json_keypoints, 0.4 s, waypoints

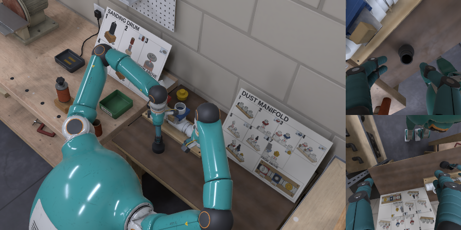R 318 -192 338, 0 0 -100, 0 100 0, 126, tips 0 -75 146, 12 74 147, -12 74 147. L 381 125 118, 2 2 -100, -56 -83 -3, 70, tips 0 44 146, 12 -42 147, -12 -43 147. Base. Camera -270 -711 1478, 43 49 -76, 78 -62 4
{"right": {"points": [317.7, -192.4, 458.0, 317.8, -265.5, 338.0, 317.8, -119.4, 338.0], "thumb": [0.0, -74.9, 145.6], "index": [11.5, 73.6, 146.7], "middle": [-11.5, 73.6, 146.7]}, "left": {"points": [378.6, 121.9, 237.6, 356.2, 87.5, 116.2, 406.7, 161.6, 119.0], "thumb": [0.0, 44.1, 145.8], "index": [11.5, -42.4, 146.6], "middle": [-11.5, -43.0, 146.8]}, "base": [0.0, 0.0, 0.000]}

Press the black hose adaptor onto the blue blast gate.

{"right": {"points": [317.8, -192.5, 457.9, 317.9, -265.5, 337.9, 317.9, -119.4, 337.9]}, "left": {"points": [379.3, 114.0, 204.6, 359.5, 85.5, 83.5, 403.0, 149.2, 86.0], "thumb": [0.0, 36.1, 145.3], "index": [11.5, -35.1, 146.1], "middle": [-11.5, -35.7, 146.3]}}
